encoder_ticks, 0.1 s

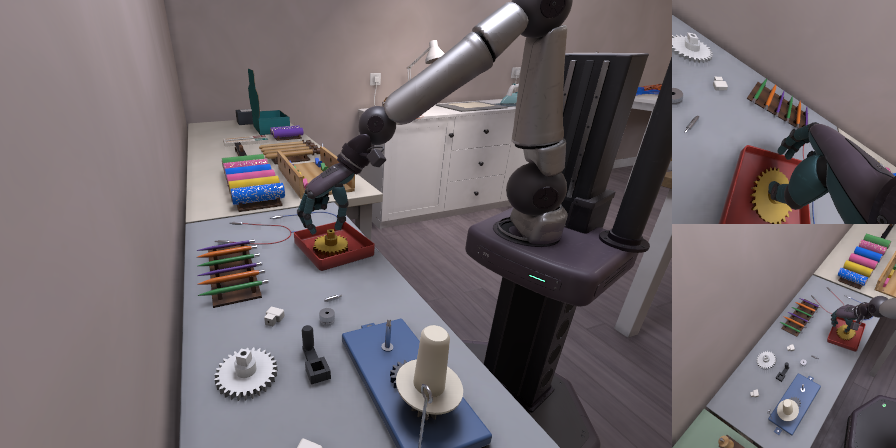R joints 42 11 5 115 19 18 -27, 447 -247 79, 0 0 -100, 90 -44 0, 40, tips 15 19 125, 23 75 125, 7 74 125, -10 41 66, -21 39 59. Torso joints 531. Camera 858 360 435, -53 -73 -43, -81 59 -1
2524,2169,2106,3360,2261,2257,1743,40,15,19,125,23,75,125,7,74,125,-10,41,66,-21,39,59,531

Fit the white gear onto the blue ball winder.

2383,2196,2059,3297,2138,2280,1921,41,15,19,125,23,75,126,7,74,125,-10,41,66,-21,39,59,531
